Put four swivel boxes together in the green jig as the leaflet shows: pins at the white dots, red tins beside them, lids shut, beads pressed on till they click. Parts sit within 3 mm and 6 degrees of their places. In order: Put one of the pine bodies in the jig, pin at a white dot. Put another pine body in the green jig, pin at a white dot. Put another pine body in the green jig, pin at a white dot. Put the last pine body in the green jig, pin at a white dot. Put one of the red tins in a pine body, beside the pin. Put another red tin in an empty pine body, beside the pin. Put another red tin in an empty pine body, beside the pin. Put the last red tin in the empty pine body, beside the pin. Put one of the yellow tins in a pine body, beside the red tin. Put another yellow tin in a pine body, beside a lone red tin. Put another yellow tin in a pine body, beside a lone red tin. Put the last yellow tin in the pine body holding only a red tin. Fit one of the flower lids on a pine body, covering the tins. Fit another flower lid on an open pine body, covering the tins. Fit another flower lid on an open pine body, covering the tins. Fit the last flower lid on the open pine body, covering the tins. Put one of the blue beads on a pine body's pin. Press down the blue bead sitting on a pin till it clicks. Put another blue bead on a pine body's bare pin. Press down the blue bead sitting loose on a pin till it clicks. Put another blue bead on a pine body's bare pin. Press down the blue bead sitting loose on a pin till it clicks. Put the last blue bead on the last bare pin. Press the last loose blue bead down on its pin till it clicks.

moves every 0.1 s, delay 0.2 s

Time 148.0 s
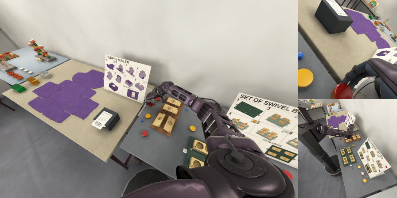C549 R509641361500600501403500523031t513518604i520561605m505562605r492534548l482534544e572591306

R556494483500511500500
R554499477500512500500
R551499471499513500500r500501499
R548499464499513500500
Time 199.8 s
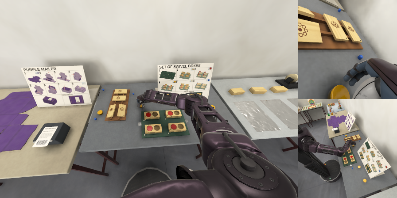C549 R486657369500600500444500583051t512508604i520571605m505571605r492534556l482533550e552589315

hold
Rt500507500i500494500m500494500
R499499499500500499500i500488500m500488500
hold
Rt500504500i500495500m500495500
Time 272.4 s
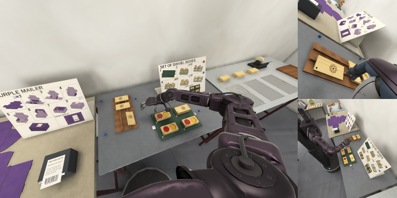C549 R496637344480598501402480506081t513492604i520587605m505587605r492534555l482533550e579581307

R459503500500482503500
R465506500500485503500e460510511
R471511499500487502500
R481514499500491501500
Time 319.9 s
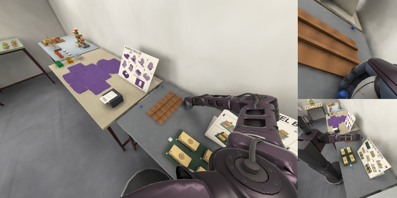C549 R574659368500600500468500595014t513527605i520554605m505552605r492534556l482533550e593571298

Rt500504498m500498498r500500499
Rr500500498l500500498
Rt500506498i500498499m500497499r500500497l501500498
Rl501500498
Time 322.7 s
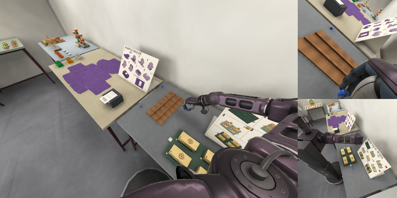C549 R562637338500600501419500558008t513530604i520550605m505550605r492536548l482535544e608557278

R481501455499473500500
R482501458499474501500
R484502461499476501500
R486505466499480500500
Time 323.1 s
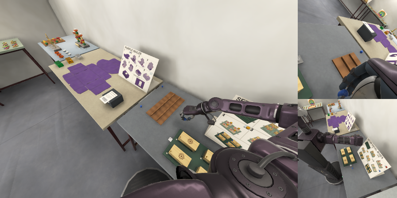C549 R556637322501600501404500528008t513530604i520550605m505550605r492536548l482535544e610555273

R487507471500483500500
R490510478500487500500
R493512485499491500500
R496511492499495500500
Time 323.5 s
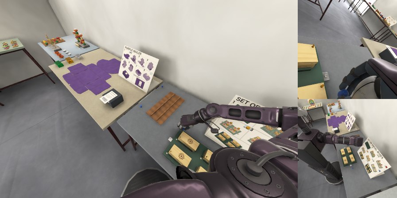C549 R551639309500600501400500501008t513530604i520550605m505550605r492536548l482535544e610556274

hold
R499501499
R499500499500500500500
hold
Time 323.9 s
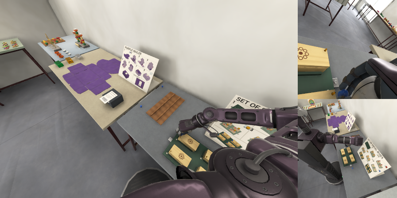C549 R550643306500600500400500494008t513530604i520550605m505550605r492536548l482535544e609557275

hold
hold
hold
R499500501
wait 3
R498501497t499507498
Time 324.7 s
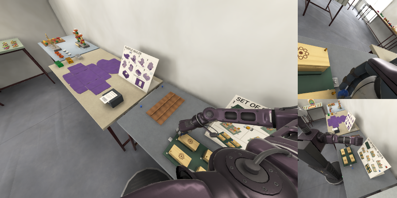C549 R550643306500600500400500494008t513530604i520550605m505550605r492536548l482535544e609557275

R497502495
R497503495
R498503496
R498504498
R499504499
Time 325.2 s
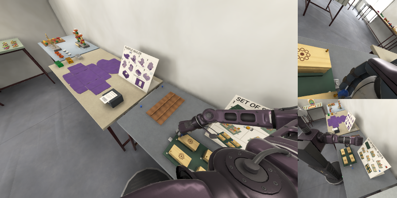C549 R549644305500600500400500494008t512530604i520550605m505550605r492536548l482535544e609557276

R499505500
R499505500
hold
hold
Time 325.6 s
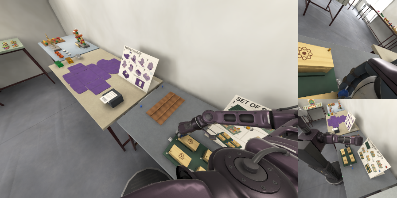C549 R549647304500600500400500494007t512530604i520550605m505550605r492536548l482535544e609558277

hold
R499501499
R499503499t500505499i499498500m500497499
Rt500502500i500499500m500499500
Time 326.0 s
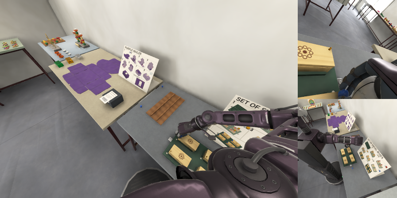C549 R549647304500600500400500494007t512530604i520550605m505550605r492536548l482535544e609558277

Rt500499500i500501500m500501500
Rt500497500i500503500m500503500
Rt500496500i500505500m500505500
hold
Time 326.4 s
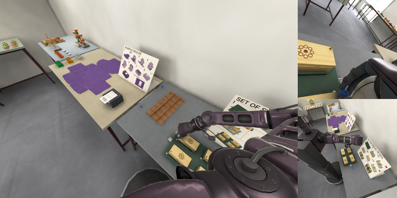C549 R549648304500600500400500494010t512529605i520551605m505551605r492536548l482535544e609558277

Rt500496500i500501500m500502500r500500501l500500501
Rr500499504l500498502
Ri500500501r500500503l500499502
Rt501499500i500501500r500498504l501498503
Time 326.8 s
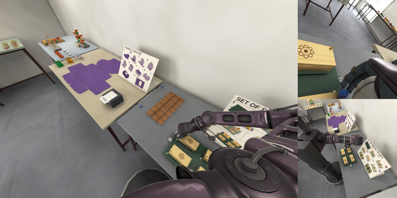C549 R549648304500600500400500494018t512524605i520555605m505555605r492536550l482534545e609558277

hold
Rr500499503l501499502
hold
Rr500500502l500500501
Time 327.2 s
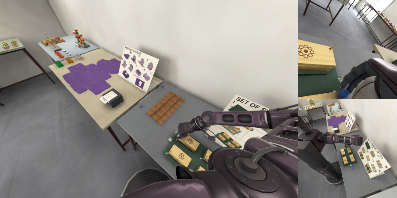C549 R549648304500600500400500494020t513523605i520555605m505555605r492534554l483532548e609558277

Rl500500501
R499499500
R499495500l500500501
R499490501
R501489501
R503491502
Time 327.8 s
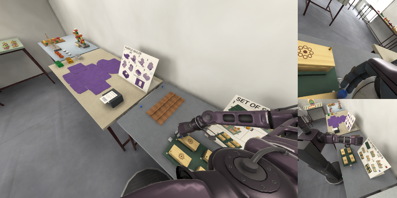C549 R549646304500600500400500494020t513523605i520555605m505555605r492534556l482532550e609558276

R505494504
R505498504
R503501503
R501504501
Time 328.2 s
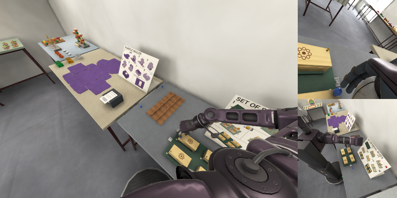C549 R551643306500600500400500494020t513523605i520555605m505555605r492534556l482532550e610556274

R499506500
R499506500
R500508500
R500510500i500501501
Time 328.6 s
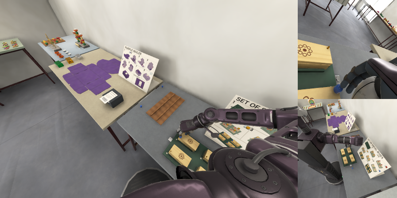C549 R552644306499600500400499494019t513523605i520555604m505555605r492534556l482532550e610557276

R501510500
R502508500i500503502
R502505500
R502501500i501505503
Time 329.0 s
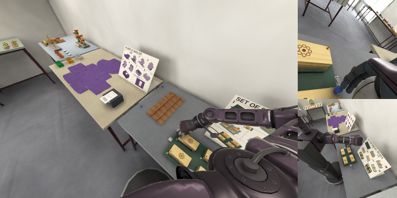C549 R552645307499600500400499494018t513523605i519553604m505555605r492534556l482532550e610557277

R501498500
R499495500
R495496498i500502500
R492498495i500499499
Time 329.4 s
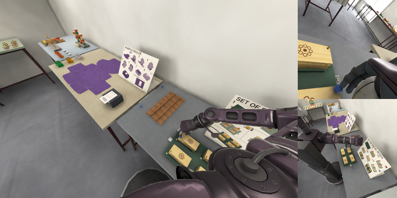C549 R552644306500600500400500494021t513523605i520557607m505555605r492534556l482532550e610557275

R491503495i500498499
R492507496i500498499
R495509498
R498510499
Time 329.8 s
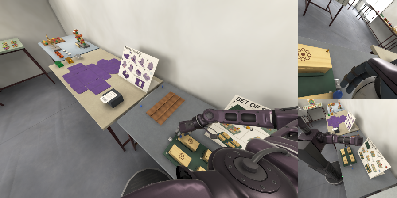C549 R549645304500600500400500494020t513523605i520556606m505555605r492534556l482532550e609557276

hold
R499502499
hold
Rt500506500i500495500m500495500
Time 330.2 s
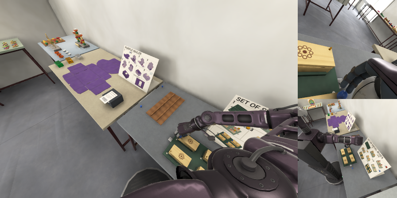C549 R548648304500600500400500494020t513523605i520555605m505555605r492534556l482532550e608559277

hold
Ri500495500m500495500
Rt500504499i499498499m500498499
Rt500508497i499497499m500497498r500500498l500501499
Rt501510497i499496499m500496498l501500498
Rt501510497r500500497l501500498
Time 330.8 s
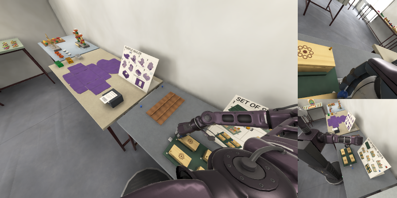C549 R549648304500600500400500494009t513529604i520550605m505550605r492534555l482533549e608559277

Ri499495498m500495498l501500498
Rt501510497r500500498l500500498
Rm500495498r500500498l500500498
Rt501511496r500500498l500500498
R499498500t501512496r500500498
R499497500m500495498r500500498l500501498
R498496500i499495499r500500498
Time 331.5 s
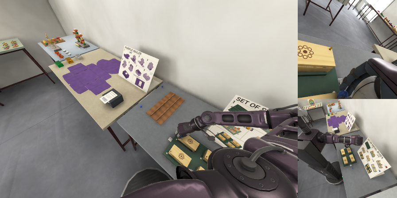C549 R549648304500600500400500494007t513529604i520549605m505550605r492534551l482533545e608559277

Rt501512496m500494498
Rr500501499l500501499
Rt501513495i499494497
Rt501514495i499494498m499494497r499501499
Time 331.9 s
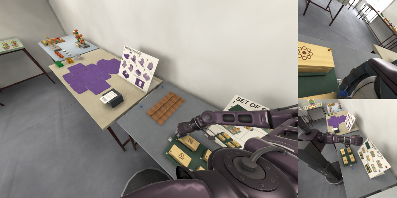C549 R548647304500600500400500494007t513529604i519549605m505549605r492534548l482534543e609558277

R499501500r499501499l500501499
R499502500
R499502500t501507498i500497499m500497499
Rt501500500i500500499m501500500r501499501l500499501
Rt500498500i500502500m501503500
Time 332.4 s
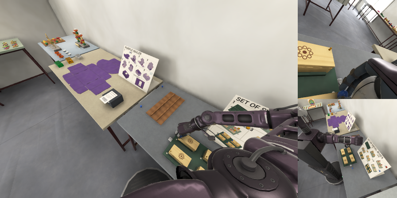C549 R549647304500600500400500494007t513529604i520549605m505549605r491535547l482535542e608559277

Rt500496500i500504500m500504500
Rt500496500i500504500m500504500
hold
Rt500498500m500502500r500500502l500500502
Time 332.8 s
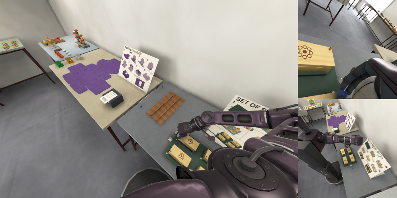C549 R549647304500600500400500494015t513526604i520553605m505553605r492534548l482534544e609559277

Ri500501500r499501504l500499503
Rm500501500r499500504
Rt500499500i500501500l501498503
Rr500500502
Rr500500502l501499502
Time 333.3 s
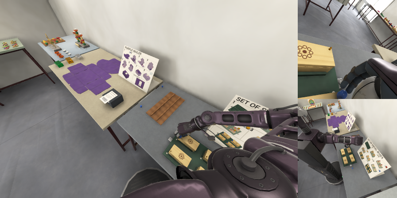C549 R549647304500600500400500494019t513523604i520555605m505555605r492534553l482532548e609559277

Rl500500501
R499494500r500500502
R499483500l500501501
R500477506500504500500t500498500i500502500m500502500
R502479518500510500500
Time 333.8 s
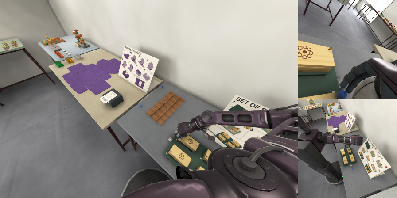C549 R549646304500600500400500494019t513523604i520555605m505555605r492534555l482532549e609557276

R504486530500516500500m500502500l500500501
R506492539500522500500
R506496544500524500500
R507498545500525500500
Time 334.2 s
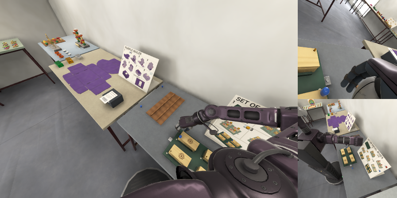C549 R551638316500600500401500516023t513521604i520557605m505557605r492534556l482533550e610556274

R507499545500525500500
R507500545501525499500
R507500546501526499500
R507499546501526500500
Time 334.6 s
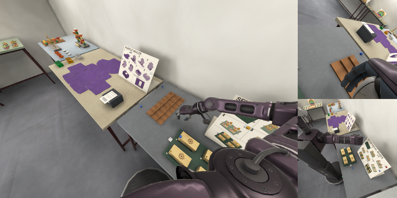C549 R554637333500600499412500547024t513521604i520557605m505558605r492534556l482532550e607558280

R507500545501525500500
R507500545501525499500
R507500546500526499500e485505524
R507500545500525499500
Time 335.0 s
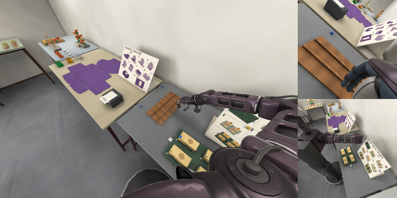C549 R557637352499600500435500576024t513521604i520557605m505558605r492534556l482532550e603562287

R507499544501524499500
R507500539501522499500
R506499534501519499500
R505499529501517499500
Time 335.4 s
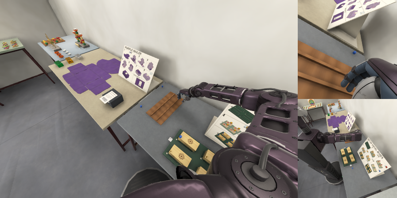C549 R561637371499600499466501594024t513521604i520557605m505558605r492534556l482532550e596564297

R504500523501514499500
R502500518501510499500
R501500511501506499500
R500499504
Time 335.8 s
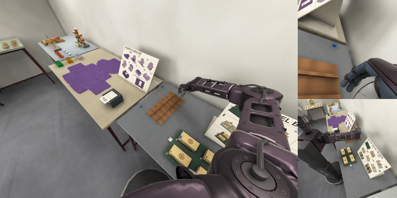C549 R563637382500600500488500599024t513521604i520557605m505558605r492534556l482532550e590566303

R500499500500501500500
hold
hold
hold
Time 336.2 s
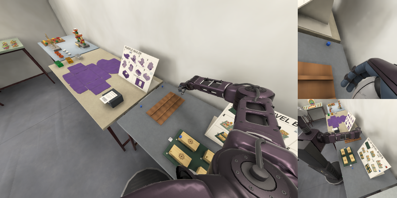C549 R563637385500600500492500600024t513521604i520557605m505558605r492534556l482532550e589567304

hold
hold
R500499498
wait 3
B503501500
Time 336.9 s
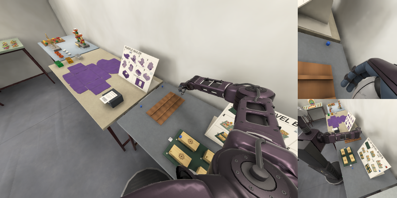C549 R564637384500600500492500600024t513521604i520557605m505558605r492534556l482532550e589567304

B513504499
B527508498
B539512498
B549515498
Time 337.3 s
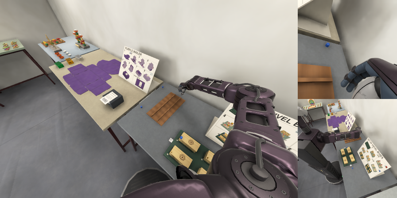C549 R563637385499600500492500600024t513521604i520557605m505558605r492534556l482532550e589567304

B554517497
B556517496
B554516497
B547514498
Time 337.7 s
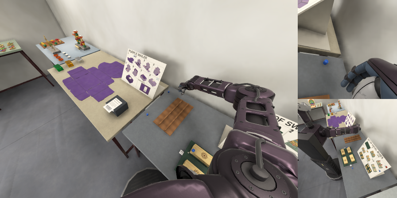C549 R564637384500600500492500600024t513521604i520557605m505558605r492534556l482532550e591567301

B537512498
B524508498
B510503499
hold
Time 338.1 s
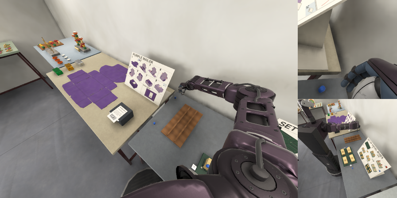C549 R564638383500600500492500600024t513521604i520557605m505558605r492534556l482532550e590566302

hold
hold
hold
hold
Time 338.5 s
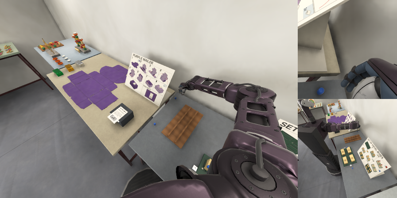C549 R563637385500600500492500600024t513521604i520557605m505558605r492534556l482532550e589567304

hold
hold
R499509500
R498519501
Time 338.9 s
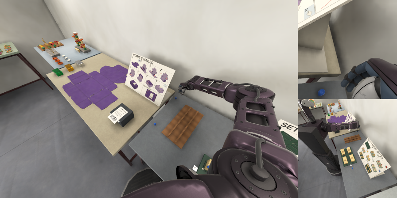C549 R564638385500600500492500600024t513521604i520557605m505558605r492534556l482532550e589567304

R498523501
R499519500
R500511499
hold
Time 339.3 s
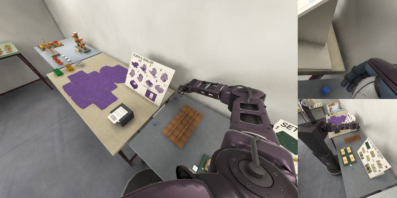C549 R563646385500600500492500600024t513521604i520557605m505558605r492534556l482532550e586571305

R499500498
hold
hold
hold
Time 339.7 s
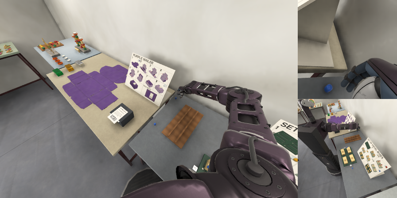C549 R563647385500600500492500600024t513521604i520557605m505558605r492534556l482532550e585572306

Re501505498
Re502510495
R499499499e501514495
Re501515493
Re500515494
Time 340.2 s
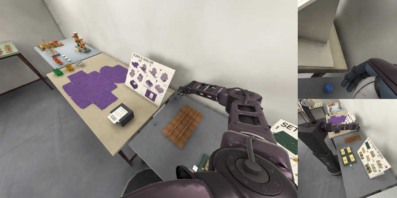C549 R563647385500600500492500600024t513521604i520557605m505558605r492534556l482532550e586575304

Re500514493
Re499515494
Re497517495
Re496517494
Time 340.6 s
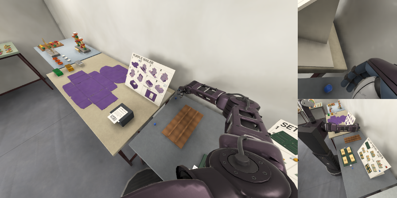C549 R563647385500600500492500600024t513521604i520557605m505558605r492534556l482532550e586581301

Re495517494
Re494518494
Re494517494
hold
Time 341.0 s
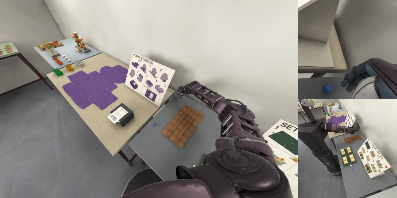C549 R563647385500600500492500600024t513521604i520557605m505558605r492534556l482532550e584589299

hold
hold
R493506507
R487515514501500499500
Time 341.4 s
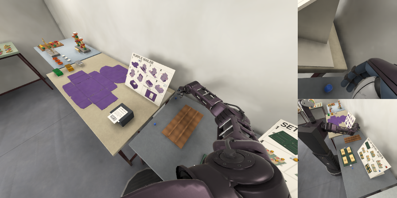C549 R563647385500600500492500600024t513521604i520557605m505558605r492534556l482532550e583591298

R488521513
R492521507
R497518502
R499514500
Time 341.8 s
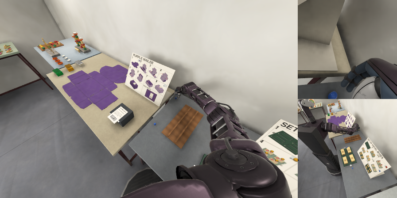C549 R560654389500600500492500600024t513521604i520557605m505558605r492534556l482532550e574594302

R499507499
hold
hold
Rt500505500i500496500m500495500
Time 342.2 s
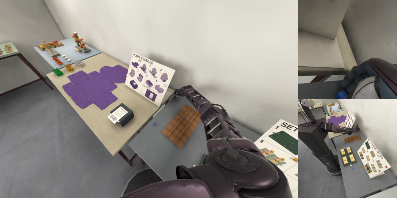C549 R559659390500600500492500600024t513521604i520557605m505558605r492534556l482532550e571596303

R500499499i500491500
Rt500505500i500497500m500495500
Rt500504500i500496500m500495500
Rt500504500i500498500m500496500
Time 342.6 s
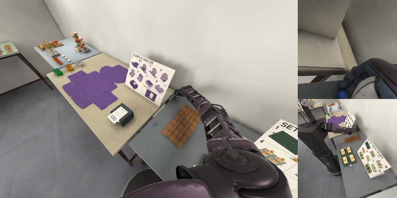C549 R559659390501600500492500600014t513526604i520551605m505553605r492534556l482532550e571596303

Rt500501500i499500500m500499500
Rt500506498i499498499m500498498r500500498l500501498
Rt500507497m500497498l501500498
Rt500507498i500496499r500500497l501500498
